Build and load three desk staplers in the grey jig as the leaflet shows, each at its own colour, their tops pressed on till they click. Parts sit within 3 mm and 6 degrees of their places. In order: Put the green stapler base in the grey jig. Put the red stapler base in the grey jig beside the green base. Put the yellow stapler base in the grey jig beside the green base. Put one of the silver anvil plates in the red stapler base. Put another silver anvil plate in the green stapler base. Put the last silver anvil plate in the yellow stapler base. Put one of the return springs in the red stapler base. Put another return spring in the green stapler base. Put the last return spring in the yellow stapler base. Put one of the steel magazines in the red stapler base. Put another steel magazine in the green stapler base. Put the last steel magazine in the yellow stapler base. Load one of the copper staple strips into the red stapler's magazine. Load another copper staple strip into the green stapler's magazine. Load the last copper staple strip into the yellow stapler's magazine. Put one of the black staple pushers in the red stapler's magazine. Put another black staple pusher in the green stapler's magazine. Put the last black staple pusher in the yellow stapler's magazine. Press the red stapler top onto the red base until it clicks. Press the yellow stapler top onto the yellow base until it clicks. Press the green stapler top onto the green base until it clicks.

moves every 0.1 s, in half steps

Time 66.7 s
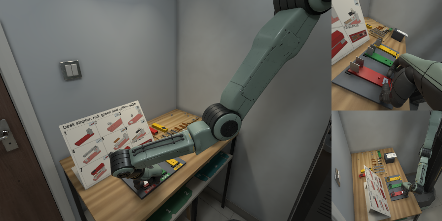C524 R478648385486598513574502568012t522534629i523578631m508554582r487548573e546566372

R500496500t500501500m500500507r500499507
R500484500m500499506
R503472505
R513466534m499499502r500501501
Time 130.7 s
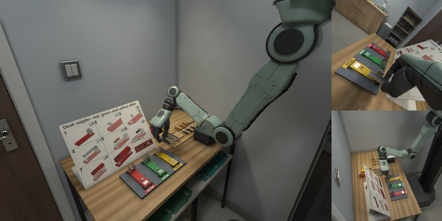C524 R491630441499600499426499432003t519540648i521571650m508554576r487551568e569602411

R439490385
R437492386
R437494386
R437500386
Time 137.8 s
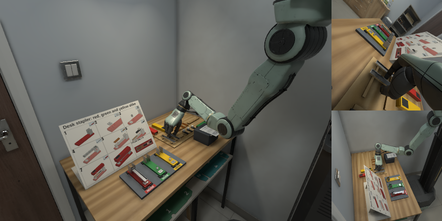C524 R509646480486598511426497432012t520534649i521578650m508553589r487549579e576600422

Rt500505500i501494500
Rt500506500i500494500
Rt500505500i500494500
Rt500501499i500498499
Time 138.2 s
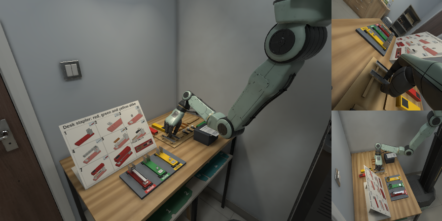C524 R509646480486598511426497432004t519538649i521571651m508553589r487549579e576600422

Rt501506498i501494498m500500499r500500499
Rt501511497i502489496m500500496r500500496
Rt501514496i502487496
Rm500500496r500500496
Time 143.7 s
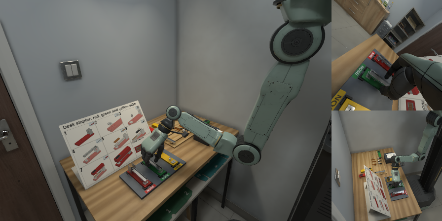C524 R483640411486598510425496433013t519534648i520579650m508553586r487549577e583609391

R515456524r500500502
R531462549m500499503
R542474575
R545486594
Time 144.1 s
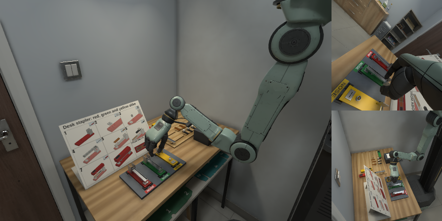C524 R487632419485598510426496433012t519534648i520579650m508552589r487549579e581608394

R544494604
R538500606
R532506607
R529510609
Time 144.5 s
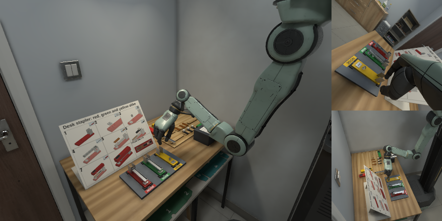C524 R497631444485598510426496433012t519534648i520579650m508552589r487549579e578606403

R524514609504500498500
R520518605
R511526589
R505530565
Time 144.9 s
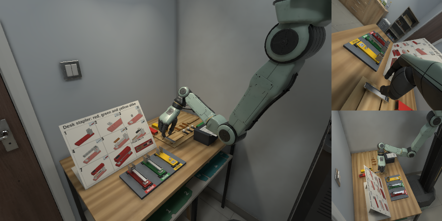C524 R501635466486598511426496433012t519534648i520579650m508552589r487549579e574602416

R501530536
R500524513502500499500
R501514502
R500504500
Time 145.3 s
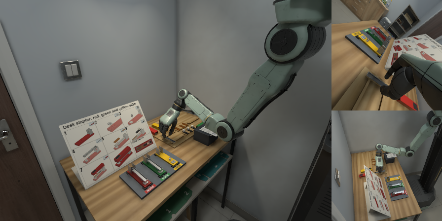C524 R501640471486598511426497433012t519534648i520579650m508552589r487549579e574601419

hold
hold
R500512500500498500500
R500522500
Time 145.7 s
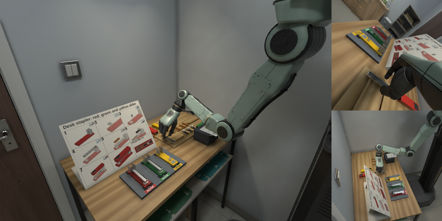C524 R501642471486598511426497432012t519534648i520579650m508552589r487549579e574601418

R500522500
R500518500
R500514500
R500508500
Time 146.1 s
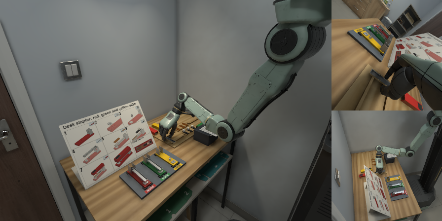C524 R501646472486598511426497432012t519534648i520579650m508552589r487549579e574601418

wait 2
R500500500
hold
Rt500501500i500497500
Rt500504500i500494500
Ri501494500
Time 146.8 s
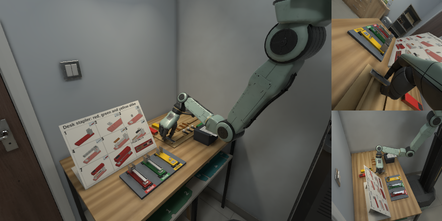C524 R501646472486598511426497432010t519535648i521576650m508552589r487549579e574601418

Rt500504500i501494500
Rt500504500i501494500
Rt500501500i500496500
Rt501504499i501495498
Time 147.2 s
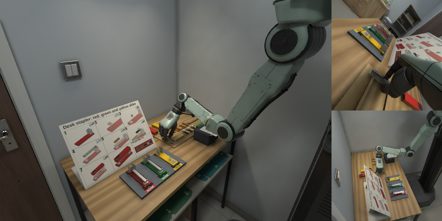C524 R501646472486598511426497432004t519538649i521571651m508552589r487549579e574601418

Rt501509497i501491496m500500496r500500497
Rt501513496i502488495
Rm500500496r500500496
Rm500500496r500500497
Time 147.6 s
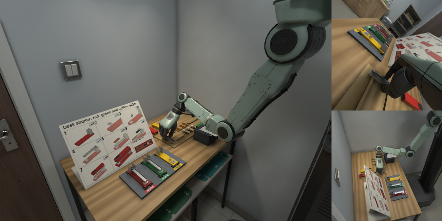C524 R501646472486598511426497432003t519539648i522570650m508553585r487549576e574601418

Rm500500496r500500497
Rt502512497m500500496r500500497
R500498500m500500496r500501497
R500482500m500500496r500501497
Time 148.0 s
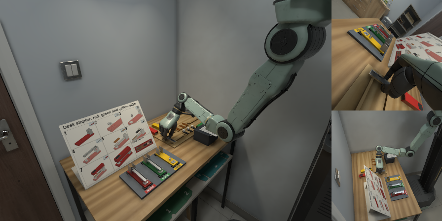C524 R501646472486598511426497432003t519539648i522570650m508553580r487549572e574601418

R500464496
R498452471m500501497r500501497
R496446441
R494450408
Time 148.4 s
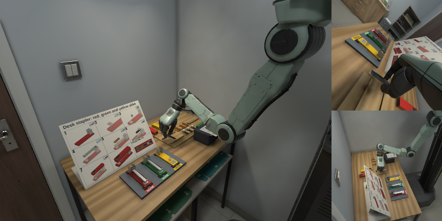C524 R501638467486598511426497432003t519539648i522570650m508553577r487550569e575603415

R492458387r500501499
R491470376
R492480378
R494494395
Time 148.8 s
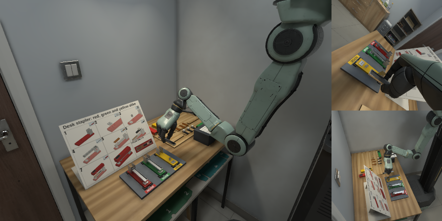C524 R499629443486598512426498433003t519539648i522570650m508554576r487551567e580607400

R494506417
R496520450
R498526479
R499518494
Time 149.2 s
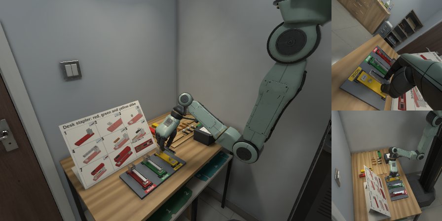C524 R498632427486598512426498433003t519539648i522570650m508554576r487552567e585609393

hold
hold
hold
R498508501500502500500
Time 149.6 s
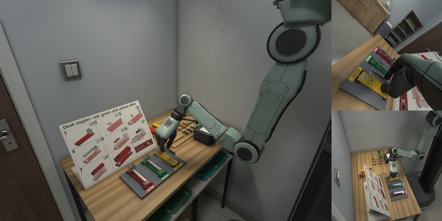C524 R498633427486598511426497432003t519539648i522570650m508554576r487552567e585609393

R498516501501504497500
R500522500501504497500
R500522500
R500522500
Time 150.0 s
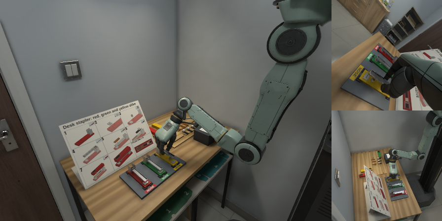C524 R498637427488599512425498434003t519539648i522570650m508554576r487552567e586609392

R500520500
R500516500
R500512500
R500510500
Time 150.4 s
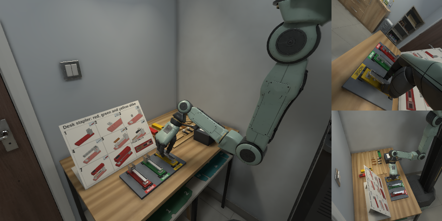C524 R498642427488599512425498434003t519539648i522570650m508554576r487552567e587609391

R501508502
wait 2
R500502500
hold
Rt501509498i501492498
R500500500t500503499i500497499
Rt500499500i500501500
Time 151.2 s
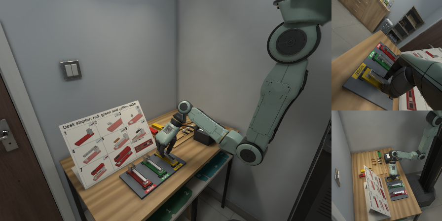C524 R498642427488599512425498434005t519538648i521571650m508554576r487552567e588609391

hold
Rt500499500
Ri500501500
Rt500497500i499503500
Rt501495500i499507500m500499503r500499503
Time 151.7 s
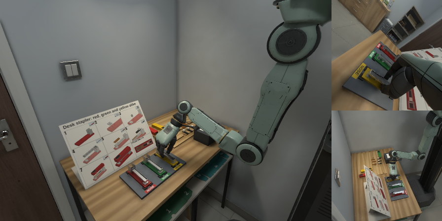C524 R498642427488599512425498434008t519536648i521573650m508554576r487552567e588609391

Rm500500505r500497507
Rt500499500m500497507r500497508
R500496500m499499508r500499507
R500486500t500501500m499501505r500500505
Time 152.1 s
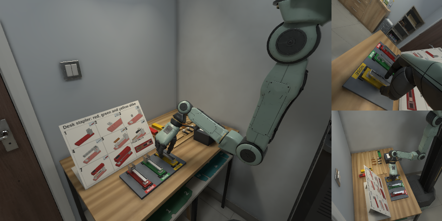C524 R498642427488599512425498434013t519533648i520579650m508551584r487548576e587609391

R500474500m500502504
R500472500m500500503r500500502
R500478500m500500503
R500488500
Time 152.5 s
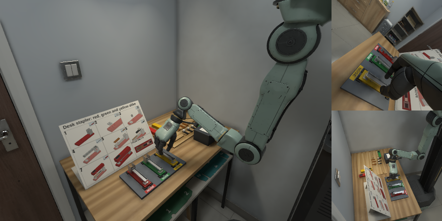C524 R498636427487598512425498434013t519533648i521579650m508552588r487549579e586609392

hold
Rm500500501
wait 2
Rt500495501i499507501
Rt500481503i499522503
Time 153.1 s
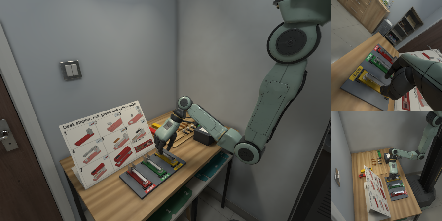C524 R498636427488599512425498434015t519532649i520581650m508552590r487549580e586609392

Rt500466502i499535501
Rt500462498i500535497
Rt500473496i500522495
hold
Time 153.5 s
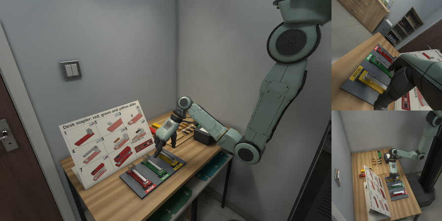C524 R498636427488599512425498434075t519492649i519620650m508553590r487549580e586609392

hold
hold
hold
hold
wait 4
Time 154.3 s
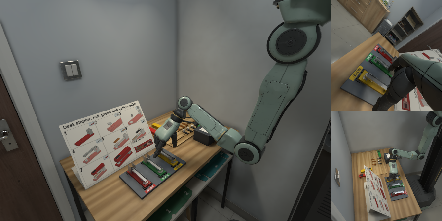C524 R498636427488599512425498434080t519487647i519620650m508553590r487549580e586609392

R507486517t500506501i500501500
R514474540t500509501i500497500
R527476576t500511501i500493500
R537484605499498498500t500510500i500491500
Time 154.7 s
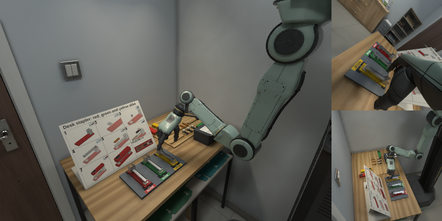C524 R501632436487598512425498434069t520496649i520616650m508553590r487549580e583608397

R543492620498498496500t500510500i500490500
R542498622497500495500t500510500i500490500
R544502621497500495500t500509498i500490496
R543506620498498496500t500510492i500490491
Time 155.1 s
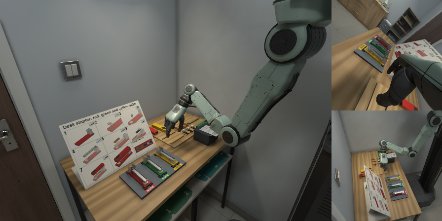C524 R512631466489599509426498433046t520511647i520600647m508553590r487549580e578604413

R543510620500498496500t501511484i501491486
R543512620500500496500t502510483i502491485
R542512618500500496500t502508489i502491490
R541514612500498496500t501508495i502491495
